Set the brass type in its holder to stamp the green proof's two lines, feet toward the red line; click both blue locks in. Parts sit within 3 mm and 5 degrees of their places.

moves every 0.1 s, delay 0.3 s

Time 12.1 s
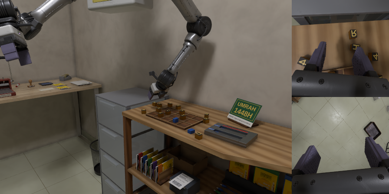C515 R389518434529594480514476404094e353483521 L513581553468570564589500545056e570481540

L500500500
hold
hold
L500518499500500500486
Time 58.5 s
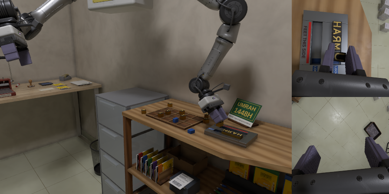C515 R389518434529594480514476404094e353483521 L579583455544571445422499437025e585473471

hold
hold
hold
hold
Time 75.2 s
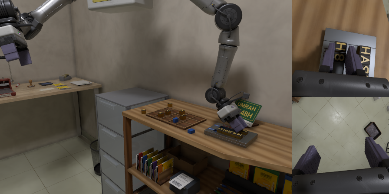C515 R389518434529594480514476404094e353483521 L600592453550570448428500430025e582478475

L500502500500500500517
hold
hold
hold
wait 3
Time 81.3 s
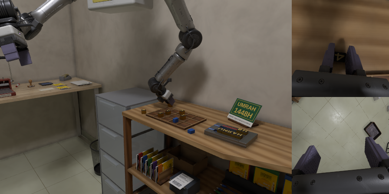C515 R389518434529594480514476404094e353483521 L539595565559570540556500417025e557496532

L510469484500509500500e525487488
L515476473500513500500
L520487464500515500500
L523495457500516499500
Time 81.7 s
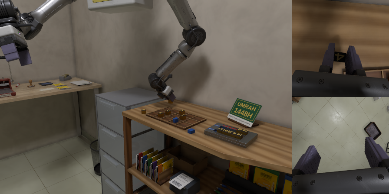C515 R389518434529594480514476404094e353483521 L541587563561570537552500415025e562493531

L525499453500517499500
L526500452500517500500
L526500451500517500500
L527500451500516500500
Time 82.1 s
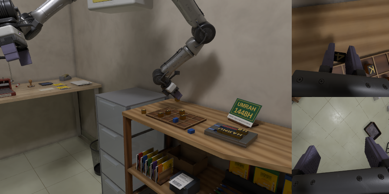C515 R389518434529594480514476404094e353483521 L550581547568570523532500405025e571490522

L526500451500516500500
L526500452500517500500
L526500452500517500500
L525500451500516500500
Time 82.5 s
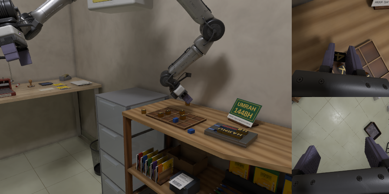C515 R389518434529594480514475404094e353483521 L561582526571570505507500400025e577487508

L525499451500516500500
L525500451499516500500
L526500452499516500500
L525500452500517500500
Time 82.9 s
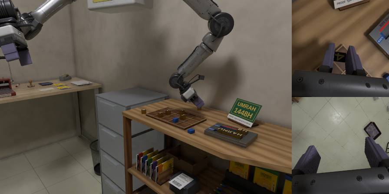C515 R389518434529594480514475404094e353483521 L572582505570570488482500402025e582483495

L525499452500517500500
L525499452500516500500
L525500453500516500500
L521502457500517500500
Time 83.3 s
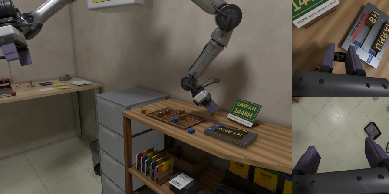C515 R389518434529594480514476404094e353483521 L583582484565570470458500409025e586477483

L518503464500516500500
L513507473500513500500
L509509481500510500500
L504506491500506500500
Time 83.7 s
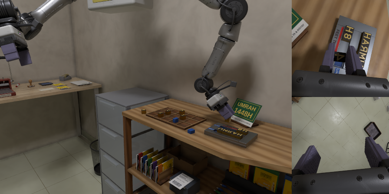C515 R389518434529594480514475404094e353483521 L593582464555570455437500422025e587472475

hold
hold
hold
L501507500
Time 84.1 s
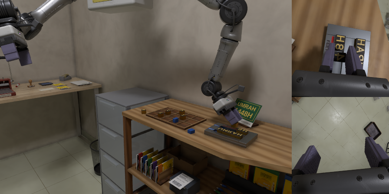C515 R389518434529594480514476404094e353483521 L596585457549570449428500431025e586472473

L501514499
L500515500
L500511500
L501508499
L502506499
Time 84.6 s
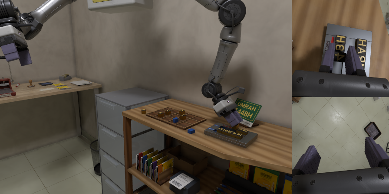C515 R389518434529594480514476404094e353483521 L597588457549570448428500431025e585475475

hold
hold
L500500500500500500517
hold
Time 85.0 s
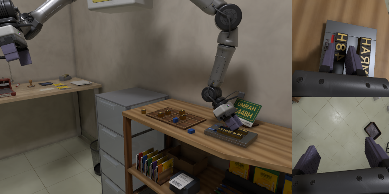C515 R389518434529594480514476404094e353483521 L597592457549570448428500431025e583478476

hold
hold
hold
hold
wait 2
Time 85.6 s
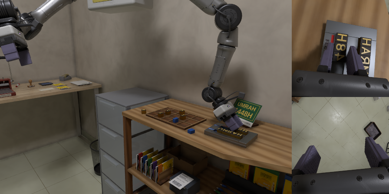C515 R389518434529594480514476404094e353483521 L597592457549570448428500431034e583478476

L500492500
L499484501
L494480504500502500500
L485483510500504500500e507487493
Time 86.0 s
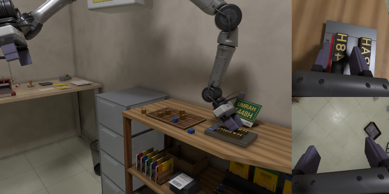C515 R389518434529594480514476404094e353483521 L597592457549570449428500431042e583478476

L475489518500505500500
L467494523500506500500
L461498529501507500500
L457500531500507500500
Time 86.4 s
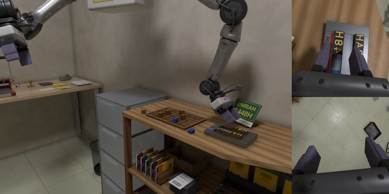C515 R389519434529594480514476404094e353483521 L593584460547570447425500433042e586472473

L454501533500507500500
L454501534500507500500
L455500533500507501500
L455500533500507501500
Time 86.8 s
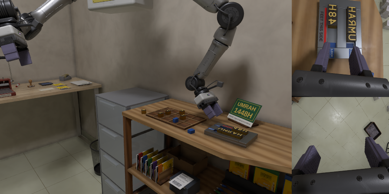C515 R389518434529594480514476404094e353483521 L575583472542570443419500441042e585476478

L455501533500507500500
L454501532500507500500e482521519
L455500532500507500500e480521518
L455500532500507500500
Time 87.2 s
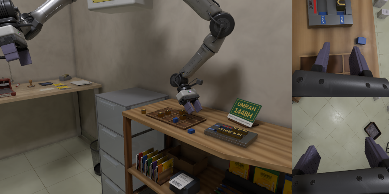C515 R389518434529594480514476404094e353483521 L556583487535571439413500450042e581484487

L455501534501507500500
L454501533501507500500
L455500532500507501500
L455500533500507501500
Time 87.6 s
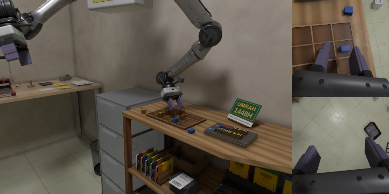C515 R389518434529594480514476404094e353483521 L536583501529571436409500459042e572493496

L455500534500507500500
L456501533500507500500
L460503529501507500500
L466506524501506500500e471511515
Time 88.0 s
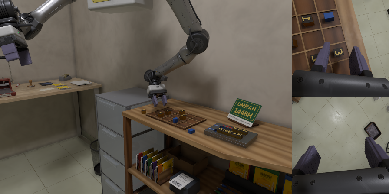C515 R389518434529594481514476404094e353483521 L516583516521571433405500469042e561501506

L474510518500505500500e473510511
L482513513500504500500
L491509507501503500500
hold
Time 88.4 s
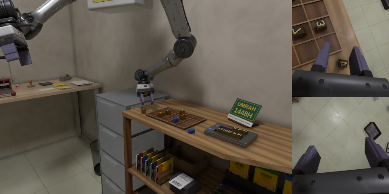C515 R389518434529594480514476404094e353483521 L500585527515572432402500479042e548506516

hold
hold
L500509500
L500518499
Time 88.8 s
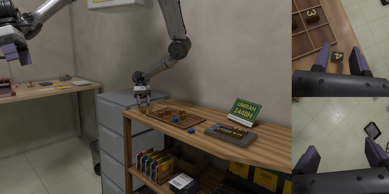C515 R389518434529594480514476404094e353483521 L496588530513572432402500482042e542508518

L500517499500501500500
L500512500
L501506500500500500500
hold
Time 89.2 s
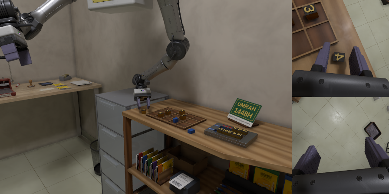C515 R389518434529594480514476404094e353483521 L496593530512572432402500482042e540509519

hold
hold
L500500500500500500460
L500500500500500500460
L500500500500500500460
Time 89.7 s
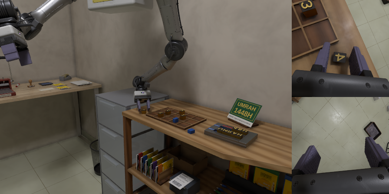C515 R389518434529594480514476404094e353483521 L496595530512572431402500483042e538510519

hold
hold
L500500500500500500465
hold
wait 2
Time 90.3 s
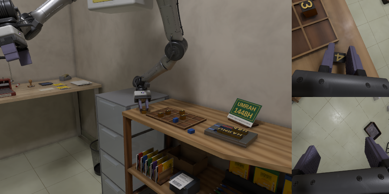C515 R389518434529594480514476404094e353483521 L496595530512572432402500483026e538510519

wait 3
L500493500
L501484499
L507474495500498500500
L515469490500496500500
L525476483499495500500
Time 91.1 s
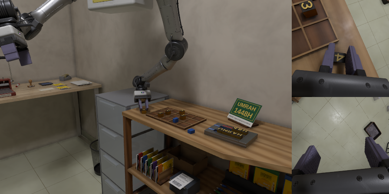C515 R389518434529594480514476404094e353483521 L496594530512572432402500483025e539509519

L532487477499494500500
L538495473500493500500
L542499470500493500500
L544500468499493500500e528485475
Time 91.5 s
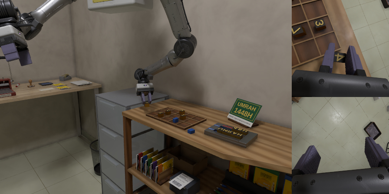C515 R389518434529594480514476404094e353483521 L502583526515572433403500478025e550506515

L544500469499493500500e526484474
L543500469500493500500
L543500469500493499500
L544500469500493500500
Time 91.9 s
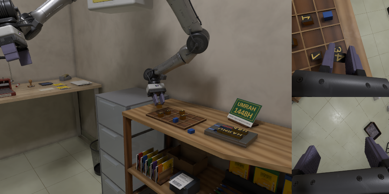C515 R389518434529594480514475404094e353483521 L520582513522572434405500468025e563500505

L543500469500493500500
L543499469500493500500
L543499469500493500500
L544500469500493500500
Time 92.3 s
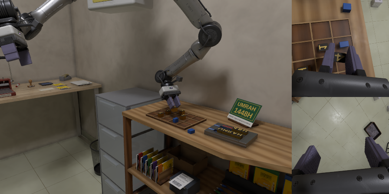C515 R389518434529594480514476404094e353483521 L539582499529572437409500458025e574492495

L544500469500493500500
L543499470500493500500
L543499470500493500500
L544500469500493499500
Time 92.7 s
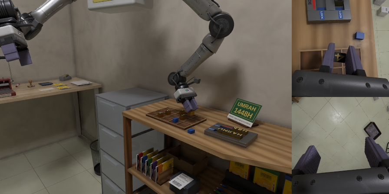C515 R389518434529594480514476404094e353483521 L558582486536572440414500449025e581483486

L542500469500493500500e506485480
L538501473500493500500
L533503477500493500500
L524507484500494500500
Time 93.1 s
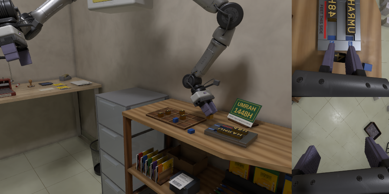C515 R389518434529594480514476404094e353483521 L577582472542572444420500440025e586475478

L517509488500495500500
L508507494
hold
hold
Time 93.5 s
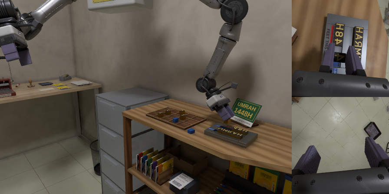C515 R389518434529594480514475404094e353483521 L591584462547572449426500432025e587471473

hold
hold
L501506500
L501513501
L500514501
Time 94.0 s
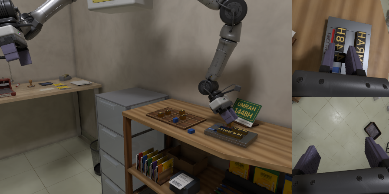C515 R389518434529594480514476404094e353483521 L593585461548572450428500430025e586472473

L500512500
L501508498
L502506499
hold
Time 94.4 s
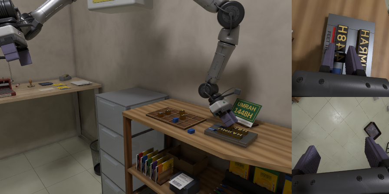C515 R389518434529594481514476404094e353483521 L593590461548572450428500431025e584476475

hold
hold
L500501500500500500517
hold
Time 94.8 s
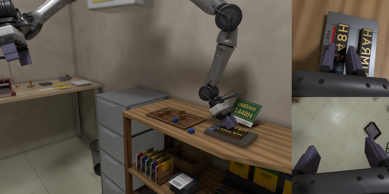C515 R389518434529594480514476404094e353483521 L594592460548572450428500431025e583478476

hold
hold
hold
hold
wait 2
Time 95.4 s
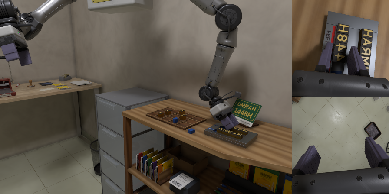C515 R389518434529594480514476404094e353483521 L594592460548572450428500431038e583478476

L500491500
L499483501
L495480505
L487483512
L478489520500501500500
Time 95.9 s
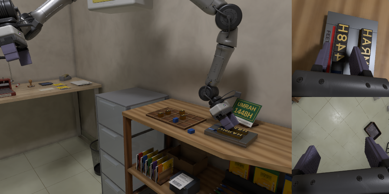C515 R389518434529594480514476404094e353483521 L593591460548572450428500430042e584477476

L471494526
L465498532500501500500
L462500536500501500500
L460501537500502500500
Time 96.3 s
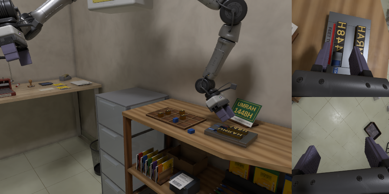C515 R389518434529594480514475404094e353483521 L588584465548572450428500431042e587472475

L460501537
L460500536500501500500e487519520
L461500535500501500500
L465502531
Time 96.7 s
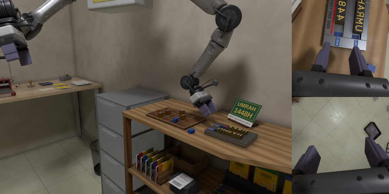C515 R389518434529594480514476404094e353483521 L572583480547572449427500432042e584478482

L471504528500501500500
L478506521
L484508514500501500500
L492506507
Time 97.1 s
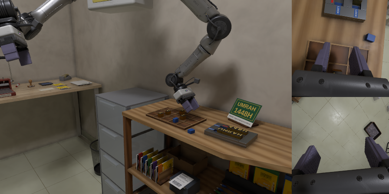C515 R389518434529594480514476404094e353483521 L556583495546572448426500433042e578487492

L498502503
hold
hold
L500509499
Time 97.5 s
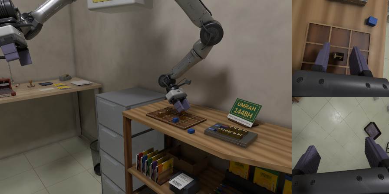C515 R389518434529594481514476404094e353483521 L548586502546572448425500434042e574492497

L500517498
L499517499
L499512500
L500506500
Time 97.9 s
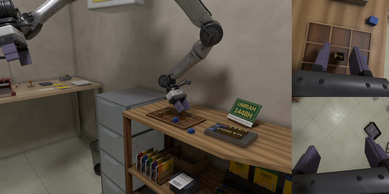C515 R389518434529594480514476404094e353483521 L549587502546572448425500434042e573492498

hold
hold
L500500500500499500460
L500500500500499500460
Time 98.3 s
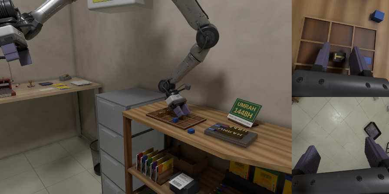C515 R389518434529594480514476404094e353483521 L548593502546572448425500434042e570495499

L500500500500500500460
hold
hold
L500500500500500500467
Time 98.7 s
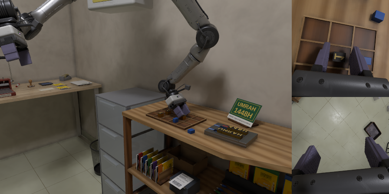C515 R389518434529594480514476404094e353483521 L548593501546572448425500434042e570495499

hold
hold
hold
hold
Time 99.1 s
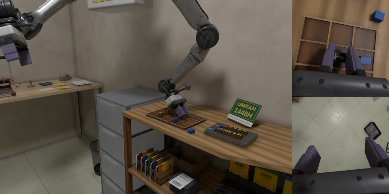C515 R389518434529594480514476404094e353483521 L548593501546572448425500434025e570495499

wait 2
L500493500
L501485499
L507477495
L513474489
L520481482500499500500
L526490476
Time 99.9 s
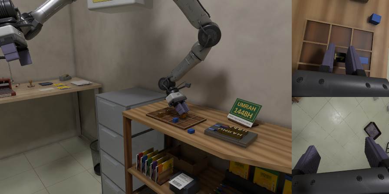C515 R389518434529594480514476404094e353483521 L549589501546572448425500434025e572493498

L530496471500499500500
L535499469e512483475
L537500468500499500500
L536500467500499500500
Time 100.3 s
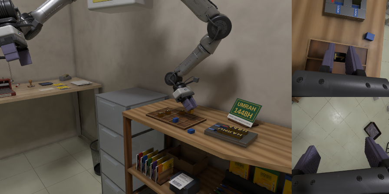C515 R389518434529594480514476404094e353483521 L556582494546572449426500433025e580485491

L535499467
L535500468500499500500
L532502472
L527504476500499500500
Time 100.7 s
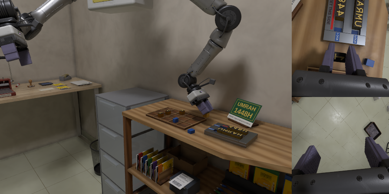C515 R389518434529594480514476404094e353483521 L574582479547572449427500432025e585478481

L520507482
L514509487500499500500
L507506494
hold
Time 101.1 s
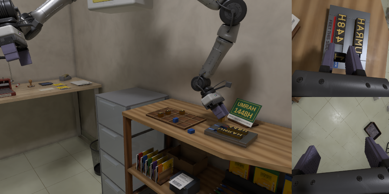C515 R389518434529594480514476404094e353483521 L586583468547572450427500431025e587472475

hold
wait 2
L500507500
L500513500
L500514500
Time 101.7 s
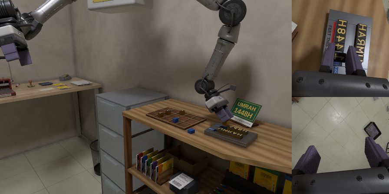C515 R389518434529594480514476404094e353483521 L589585464548572450428500431025e586473475

L501512500
L502508499
L502505498
hold
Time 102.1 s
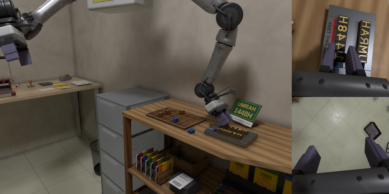C515 R389518434529594480514476404094e353483521 L589590464548572450428500431025e584477477

hold
hold
L500501500500500500517
hold
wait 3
